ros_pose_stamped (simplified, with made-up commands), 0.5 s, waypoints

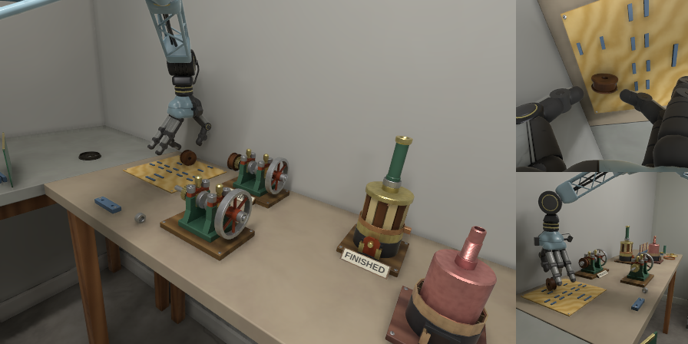R 908 150 943, 8 -4 -100, -88 46 -9, 58, tips 0 -42 166, 30 120 161, 0 40 168, -30 123 158. Base. Camera 68 -464 1253, 87 35 -36, 40 -91 9
pose: {position: {x: 0.9080, y: 0.1496, z: 0.9434}, orientation: {x: -0.518, y: 0.854, z: -0.040, w: 0.024}}
gripper: {position: 0.0580}
thumb: {thumb_x: 0.0000, thumb_y: -0.0418, thumb_z: 0.1660}
index: {index_x: 0.0303, index_y: 0.1201, index_z: 0.1612}
middle: {middle_x: 0.0000, middle_y: 0.0395, middle_z: 0.1678}
ring: {ring_x: -0.0303, ring_y: 0.1234, ring_z: 0.1582}
base: {forward: 0.0000, left: 0.0000, turn_left: 0.000}

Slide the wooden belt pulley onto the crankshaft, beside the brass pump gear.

pose: {position: {x: 0.9072, y: 0.1526, z: 0.9216}, orientation: {x: -0.514, y: 0.853, z: 0.002, w: 0.090}}
gripper: {position: 0.0581}
thumb: {thumb_x: 0.0000, thumb_y: -0.0417, thumb_z: 0.1661}
index: {index_x: 0.0303, index_y: 0.1249, index_z: 0.1569}
middle: {middle_x: 0.0000, middle_y: 0.0394, middle_z: 0.1679}
ring: {ring_x: -0.0303, ring_y: 0.1249, ring_z: 0.1571}
base: {forward: 0.0001, left: 0.0000, turn_left: 0.000}
